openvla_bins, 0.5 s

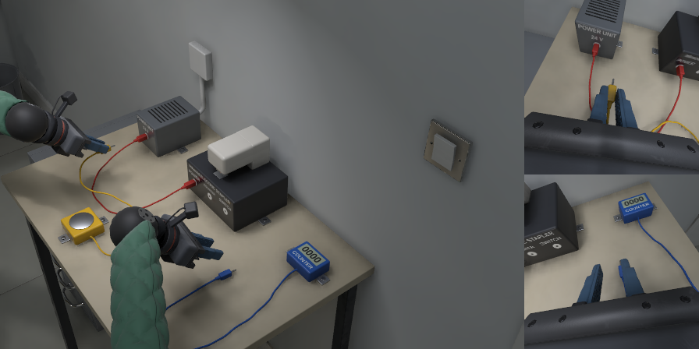R -105 154 1361, 64 25 73, 53 54 -65, 30. L -393 -69 1592, 59 22 78, 61 51 -61, 13. Camera 1082, 1 -77 -64

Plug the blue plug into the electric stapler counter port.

135 144 136 128 129 129 69 128 128 128 128 128 128 0
